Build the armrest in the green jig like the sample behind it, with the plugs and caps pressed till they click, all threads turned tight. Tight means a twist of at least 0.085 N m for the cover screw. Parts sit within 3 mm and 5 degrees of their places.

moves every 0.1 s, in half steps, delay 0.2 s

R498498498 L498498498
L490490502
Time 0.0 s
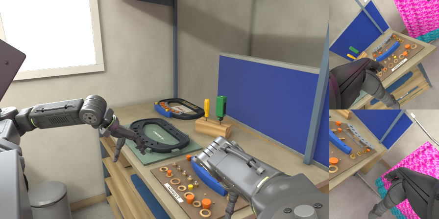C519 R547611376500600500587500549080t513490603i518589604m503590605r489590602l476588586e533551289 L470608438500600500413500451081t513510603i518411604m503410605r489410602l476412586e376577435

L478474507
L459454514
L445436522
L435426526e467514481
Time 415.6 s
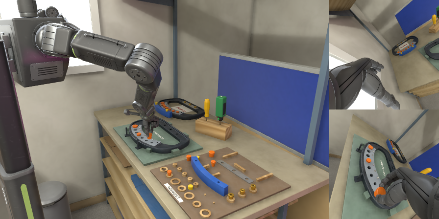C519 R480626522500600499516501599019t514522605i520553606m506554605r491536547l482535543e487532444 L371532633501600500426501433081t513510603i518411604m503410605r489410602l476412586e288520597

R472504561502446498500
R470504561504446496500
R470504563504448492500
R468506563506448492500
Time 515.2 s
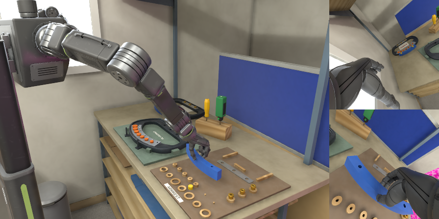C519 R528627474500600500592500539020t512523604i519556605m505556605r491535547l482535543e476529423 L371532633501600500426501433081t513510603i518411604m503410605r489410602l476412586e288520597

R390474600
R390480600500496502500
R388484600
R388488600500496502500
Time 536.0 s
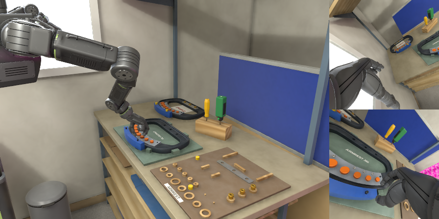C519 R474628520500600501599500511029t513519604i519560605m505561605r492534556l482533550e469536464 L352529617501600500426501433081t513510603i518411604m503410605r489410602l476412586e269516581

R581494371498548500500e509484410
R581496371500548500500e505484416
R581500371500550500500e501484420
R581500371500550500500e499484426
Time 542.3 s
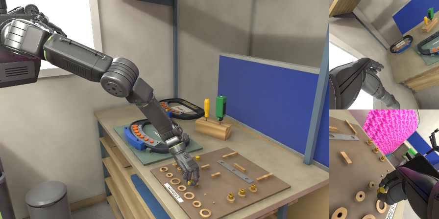C519 R521639454500600500569500428011t513527604i520551606m505551605r492535549l482534544e468538437 L353529616501600500426501433081t513510603i518411604m503410605r489410602l476412586e269517581

R420456617502454500500r500501499l500501499e512466508
R415464627502452500500t501509497r500501499e509478520
R413472631502450500500l500500499e509488534
R411476629500450500500e508494546
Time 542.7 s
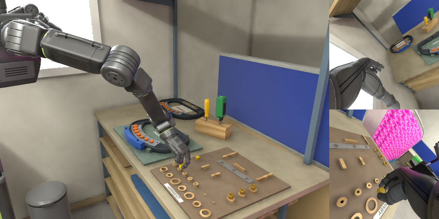C519 R510631471501600500583499444010t513527604i520551605m505550605r492536548l482535543e470532436 L352529616501600500426501433081t513510603i518411604m503410605r489410602l476412586e269517581

R411482629500448500500e508498558
R411488629500448500500
R411492631500448500500
R411494629500450502500
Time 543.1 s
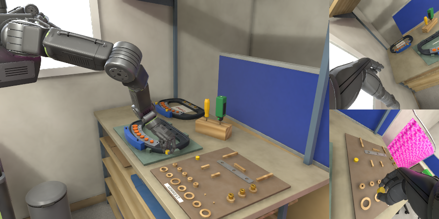C519 R497628491501600500595499469010t513528604i520551605m505550605r492536547l482535543e471531444 L352529616501600500426501433081t513510603i518411604m503410605r489410602l476412586e269516581

R411496629502450502500e495512582
R411496629502450502500e493508588
R411498629502448500500e486512596
R411500629500448500500e480516595
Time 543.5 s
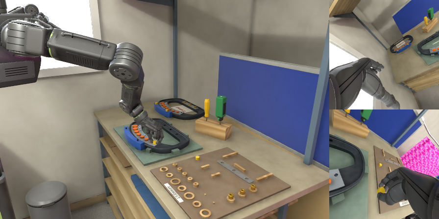C519 R485627508500600500600500492010t513528604i520551605m505550605r492536547l482535543e470533456 L352529617501600500426501433081t513510603i518411604m503410605r489410602l476412586e269516581

R411500629500448500500e476512593
R413500629502448500500i498494498e470514595
R411500629504450494500e464514595
R411500627506452490500e456520596
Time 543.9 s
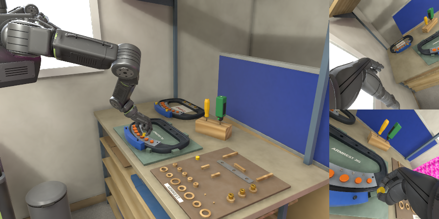C519 R470627531500600500597500523010t513528604i520551605m505550605r492536547l482535543e467535471 L352529617501600500426501433081t513510603i518411604m503410605r489410602l476412586e269516581

R409502627509454484500e448526594
R409502625511456482500e443530588
R413504621513456482500e439546572
R422510609513458482500e440562548
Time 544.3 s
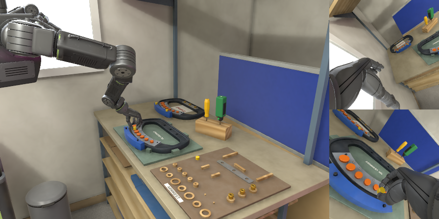C519 R456628551507600503588492546010t513528604i519551605m505550605r492536547l482535543e460539486 L352529617501600500426501433081t513510603i518411604m503410605r489410602l476412586e269517581

R441522582511464484500e447572522
R462534551511472486500e458570502
R481532523506482490500e470552495
Re484530493
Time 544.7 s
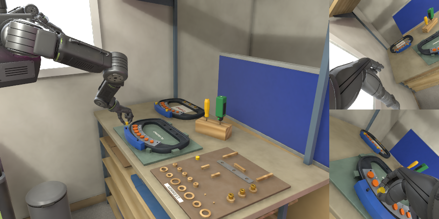C519 R446630567514599511576483562010t513528604i519551605m505550605r492536547l481535543e452548492 L352529617501600500426501433081t513510603i518411604m503410605r489410602l476412586e269516581

R498508500502496498500
hold
R500500496
hold
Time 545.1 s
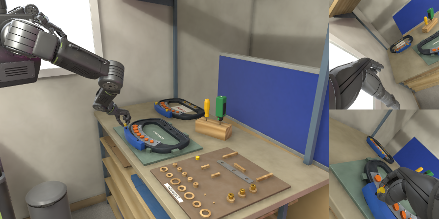C519 R445633568515598513573480565010t513528604i519551605m505550605r492536547l482535543e450552491 L352529617501600500426501433081t513510603i518411604m503410605r489410602l476412586e269516581

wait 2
R502498496t500508498m500496498
hold
R502498496
hold
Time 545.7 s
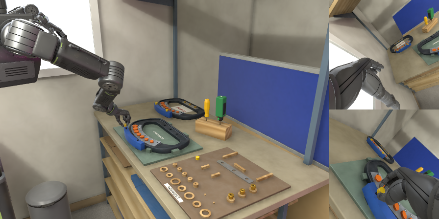C519 R445633568515598513573480565010t512527604i519551605m505550605r492536547l482535543e450552491 L352529617501600500426501433081t513510603i518411604m503410605r489410602l476412586e269516581

hold
R502506496510500504500
R502512494518498509500
R502516494518498509500
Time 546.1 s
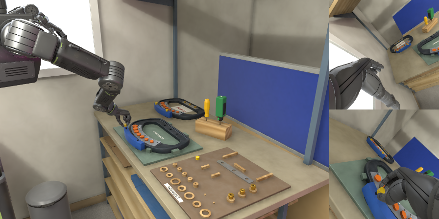C519 R445633568515598514573480565010t512527604i519550605m505550605r492536547l481535543e450552490 L352529617501600500426501433081t513510603i518411604m503410605r489410602l476412586e269516581

R502512496
R502508498
R504504502502500502500
R506502502496500506500
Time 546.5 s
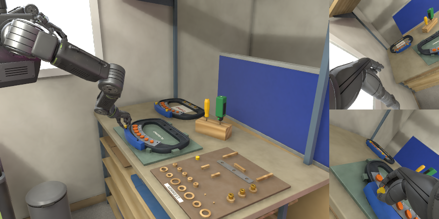C519 R446636568511597521573478564010t512527604i519550605m505550605r492536547l481535543e450554487 L352529617501600500426501433081t513510603i518411604m503410605r489410602l476412586e269516581

R506502502489500514500
R506504502481500521500
R506506502477500527500e503474520
R502504500481500521500
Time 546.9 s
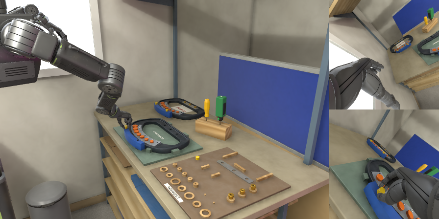C519 R447637568504599515575487565010t512527604i519550605m505550605r492536547l481535543e451553488 L352529617501600500426501433081t513510603i518411604m503410605r489410602l476412586e269516581

hold
hold
R500498498498500502500
hold
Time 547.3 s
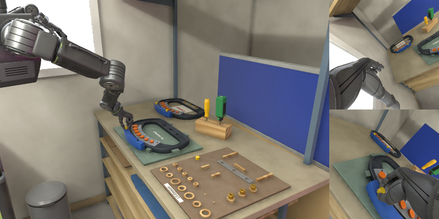C519 R447637568497600509575497566010t512527604i519550605m505550605r492536547l481535543e451550490 L352529617501600500426501433081t513510603i518411604m503410605r489410602l476412586e269516581

hold
hold
Rt500507498i500496499m500497499
Rt500502500i500499500m500499500
Rt500499500i500501500m500501500
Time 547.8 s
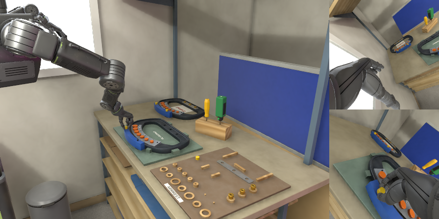C519 R447637569497600508575497566010t512527604i519550605m505550605r492536547l481535543e451550490 L352529617501600500426501433081t513510603i518411604m503410605r489410602l476412586e269516581

Rt500499500i499501500m500501500
Rt500498500i500502500m500502500
Rt500498500i500503500m500503500
Rt500495500i500505500m500506500r500499501l500500501
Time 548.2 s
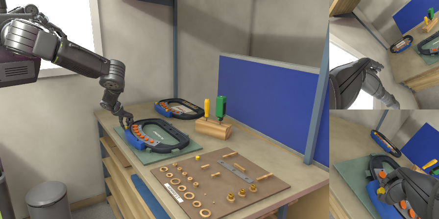C519 R447637569497600508575497566013t512525604i519552605m505551605r492536547l481535543e451550490 L352529617501600500426501433081t513510603i518411604m503410605r489410602l476412586e269516581

Rt501496500r500499504
Rr500499503l501498504
Ri500502500r500498504l501497504
Rr500498503l501498505
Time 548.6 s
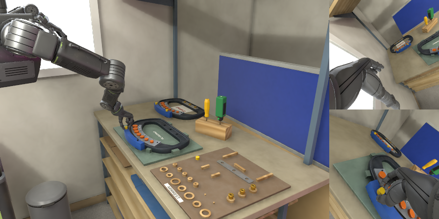C519 R447637569497600508575497566023t512521604i519557605m505557605r492535549l481535544e451550490 L352529617501600500426501433081t513510603i518411604m503410605r489410602l476412586e269516581

Rr500498503
R500496496r500500502
R500486496m500501500l500500501
R500474496r500500501l500500501
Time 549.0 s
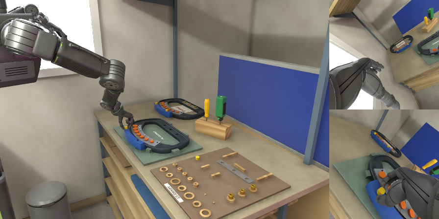C519 R447637569497600508575497566024t512521604i519558605m505557605r492533553l482532549e451550490 L352529617501600500426501433081t513510603i518411604m503410605r489410602l476412586e269516581

R498460498r500500501
R498454498
R498462498
hold
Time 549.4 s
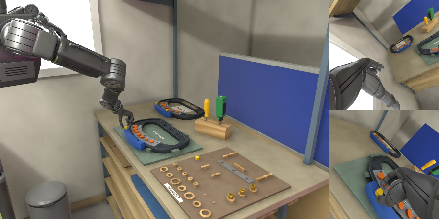C519 R446632568497600508575497566025t512521604i519558605m505558605r492533555l482532550e453548490 L352529617501600500426501433081t513510603i518411604m503410605r489410602l476412586e269516581

hold
hold
hold
hold
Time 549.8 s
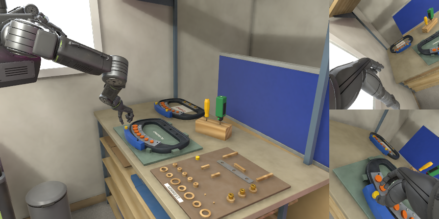C519 R447630568497600508575497566025t512521604i519558605m505558605r492533555l482533550e454546489 L352529617501600500426501433081t513510603i518411604m503410605r489410602l476412586e269516581

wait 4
R498476498
R498450498e518468499
R500420498e528448495
R500402496e532438493
R500390496e532432489
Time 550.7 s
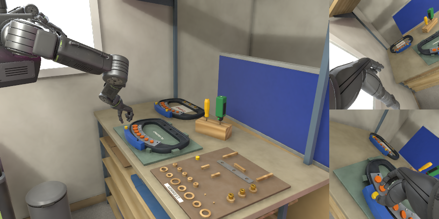C519 R446626569497600508575497566025t512521604i519558605m505558605r492533555l482533550e456543489 L352529617501600500426501433081t513510603i518411604m503410605r489410602l476412586e269517581

R500386496e530430489
R500386496e526432489
R500392498e522436491
R500408498e516446493
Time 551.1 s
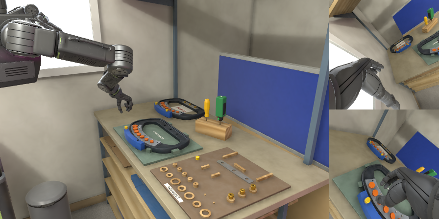C519 R446607568497600508575497566025t512521604i519558605m505558605r492533555l482533550e461532487 L352529617501600500426501433081t513510603i518411604m503410605r489410602l476412586e269516581

R500428498
R500454498
R500476496
R500490496
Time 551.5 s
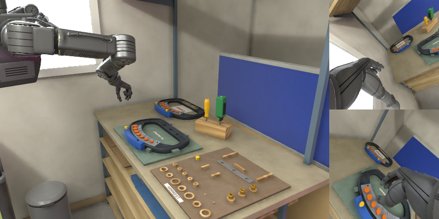C519 R446595569497600508575497566025t512521604i519558605m505558605r492533555l482533550e464525486 L352529617501600500426501433081t513510603i518411604m503410605r489410602l476412586e269516581

hold
hold
hold
B503500500
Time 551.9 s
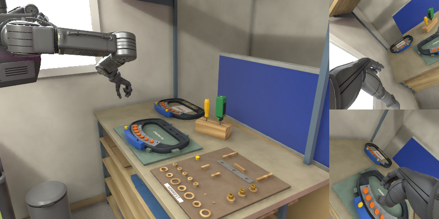C519 R446594568497600508575497566025t512521604i519558605m505558605r492533555l482533550e464525485 L352529617501600500426501433081t513510603i518411604m503410605r489410602l476412586e269516581

B511499500
B524498500
B536497499
B545497499
B550496499
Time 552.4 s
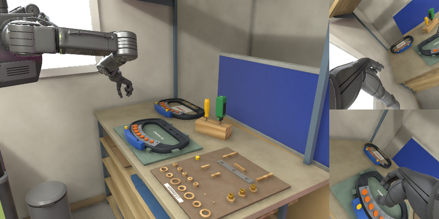C519 R450593571497600508575497566025t512521604i519558605m505558605r492533555l482533550e471525491 L356529619501600501426501433081t513510603i518411604m503410605r489410602l476412586e276516586

B550496500
B547496499
B540497499
B530498499
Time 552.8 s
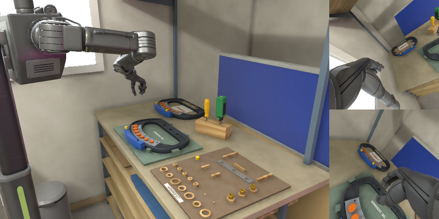C519 R469595585496600508575498566025t512521604i519558605m505558605r492533555l482533550e487525503 L375530634500600500426500433081t513510603i518411604m503410605r489410602l476412586e292516598

B517499500
hold
hold
hold
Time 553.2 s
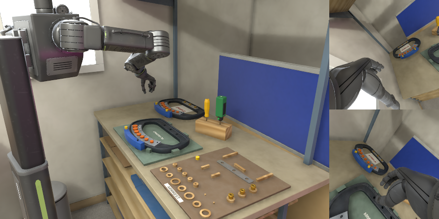C519 R477594591496600508576498566025t512521604i519558605m505558605r492533555l482533550e494524508 L383529640500600500425500433081t513510603i518411604m503410605r489410602l476412586e299517603

hold
hold
hold
hold
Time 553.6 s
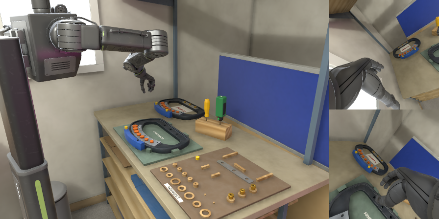C519 R476593590497600508575497566025t512521604i519558605m505558605r492533555l482533550e493525508 L382529639501600500425501433081t513510603i518411604m503410605r489410602l476412586e299516603

hold
hold
R498500496 L498500494
R500512498e498512502 L500510496e502510502
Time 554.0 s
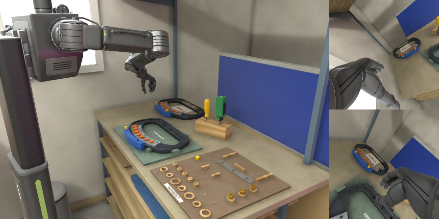C519 R476594590497600508576497565025t512521604i519558605m505558605r492533555l482533550e493525508 L382529639501600500425501433081t513510603i518411604m503410605r489410602l476412586e299516603

R502528498e498526502 L502526498e502524502
R500544498e498542502 L502544498e500538500
R500554496e498554502 L500554498e498546498
R498554496e498556502 L498554496e500550500
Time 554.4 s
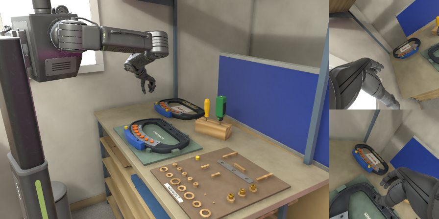C519 R476597591497600508575497566025t512521604i519558605m505558605r492533555l482533550e493528508 L383533639501600500425501433081t513510603i518411604m503410605r489410602l476412586e299519603

R500554496e500554502 L498552496e500550500
R500552498e500554502 L500552496e502552502
R500554498e500556502 L500554496e502554502
R500554498e500558502 L500556496e502556502
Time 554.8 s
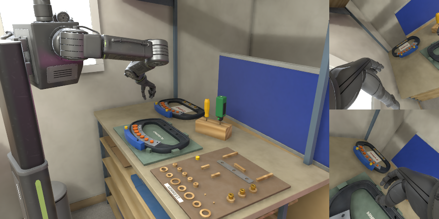C519 R476606590497600508576497565025t512521604i519558605m505558605r492533555l482533550e493536508 L382541639501600500425501433081t513510603i518411604m503410605r489410602l476412586e298527603

R500554496e500558500 L500556496e502558502
R500556496e500558500 L500556496e502558502
R500556496e500558500 L500556496e502558502
R500558498e500560502 L500556496e502558502
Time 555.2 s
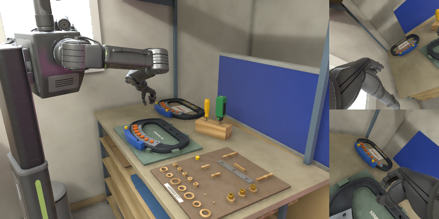C519 R476614591497600508575497566025t512521604i519558605m505558605r492533555l482533550e493545508 L382549639501600500425501433081t513510603i518411604m503410605r489410602l476412586e298536603

R500558498e500560502 L500556498e502558502
R500552498e500556502 L500552498e504558504
R500540498e502546500 L498540498e504552506
R500524496 L498524496
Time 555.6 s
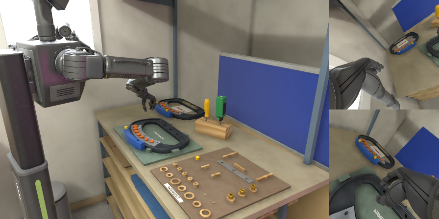C519 R476623591497600508575497566025t512521604i519558605m505558605r492533555l482533550e493554508 L383558639501600500425501433081t513510603i518411604m503410605r489410602l476412586e299545603

hold
hold
hold
R498500498
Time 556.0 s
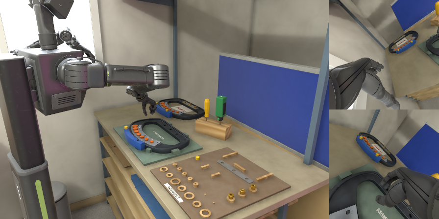C519 R476627590497600508576497565025t512521604i519558605m505558605r492533555l482533550e493557508 L382562639501600500425501433081t513510603i518411604m503410605r489410602l476412586e299549603

hold
hold
R513498476498504500500t500497500i500503500m500502500
R528498455496508498500
R549496424492512498500
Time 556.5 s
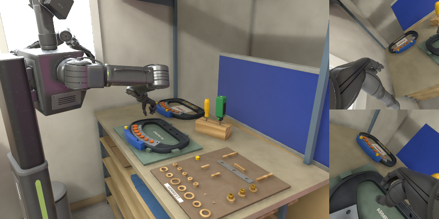C519 R476627591497600508576497566025t512521604i519558605m505558605r492533555l482533550e493557507 L382562639501600500425501433081t513510603i518411604m503410605r489410602l476412586e299549603

R562494404490514496500t500499500e531482429
R572494387488518496500e533478413
R577496381488520496500e532476405
R579500375492520498500e528480393
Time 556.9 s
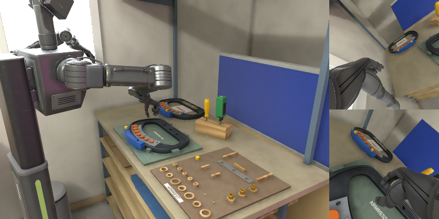C519 R485626578499600504580498560030t512518604i519561605m505560605r492533555l482533550e498555497 L382562639501600500425501433081t513510603i518411604m503410605r489410602l476412586e299549603

R581500373494520500500e522484385
R581502371498520500500e514490380
R581504371498522500500e509488376
R581506371498522500500e501490376
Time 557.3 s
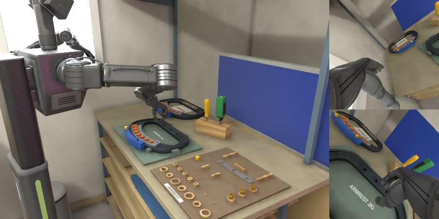C519 R496626561500600501585500552030t512518604i519561605m505560605r492533555l482533550e502553480 L382562639501600500425501433081t513510603i518411604m503410605r489410602l476412586e299549603

R581506373498522500500e492494382
R581508373498520500500e485496379 L500498498
R581508373500520500500e478494387
R581512373500520500500
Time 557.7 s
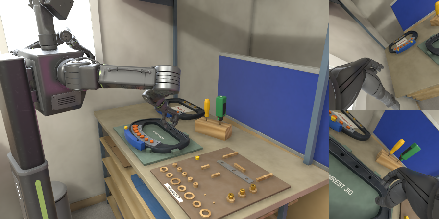C519 R510627539500600500591500541030t512518604i519561605m505560605r492533555l482533550e501552461 L382562639501600500425501433081t513510603i518411604m503410605r489410602l476412586e299549603

R581516373500520500500
R579520375500518500500
R579524375500518498500
R574526383500516498500
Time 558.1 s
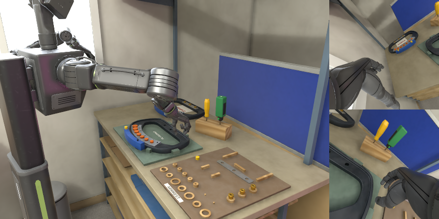C519 R523629520499600500595501531030t512518604i519561605m505560605r492533555l482533550e497551444 L382562639501600500425501433081t513510603i518411604m503410605r489410602l476412586e299549603

R568530392498516498500
R549538420498514500500
R532542447500512500500
R515534473
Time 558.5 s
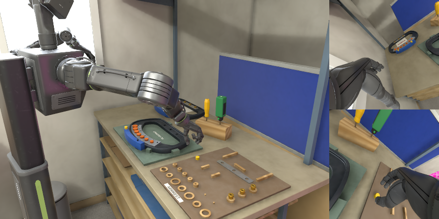C519 R533633505500600500597500524030t512518604i519561605m505560605r492533555l482533550e492552435 L383562639501600500425501433081t513510603i518411604m503410605r489410602l476412586e299549603

hold
hold
hold
hold
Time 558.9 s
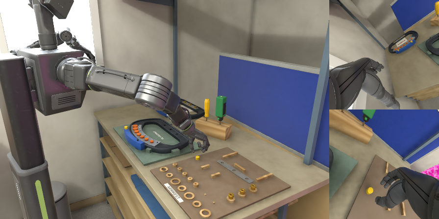C519 R536638500500600500598500520030t512518604i519561605m505560605r492533555l482533550e492553435 L383562639501600500425501433081t513510603i518411604m503410605r489410602l476412586e299549603

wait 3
R498500500
R498500502
hold
hold
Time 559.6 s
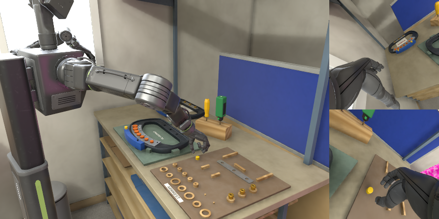C519 R536639500500600500598500520030t512518604i519561605m505560605r492533555l482533550e492553435 L383562639501600500425501433081t513510603i518411604m503410605r489410602l476412586e299549603

hold
hold
R498514508e511500520
R499530518
R499542524
